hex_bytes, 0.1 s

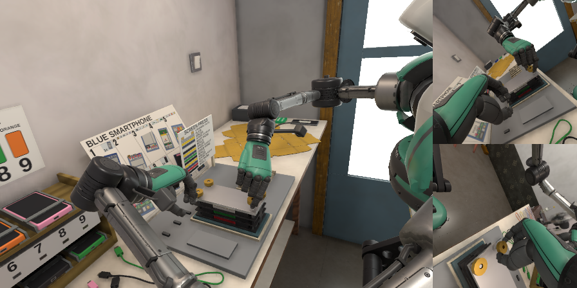R 57 372 529, -28 96 1, -6 0 -100, 13, tips 15 28 124, 15 66 125, 7 45 63, -10 43 56, -22 42 51. L -97 328 462, 17 94 31, -46 35 -82, 17, tips 15 -31 125, 23 -63 125, 6 -63 125, -10 -41 66, -21 -39 59. Base. Camera 494, -3 38 92, 100 9 0

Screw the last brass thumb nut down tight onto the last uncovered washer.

800800800800800800FFF8008008008008008008007F38138008008008047F180F800800800800800800D27800800800800800800800800800800800800800800800800800800
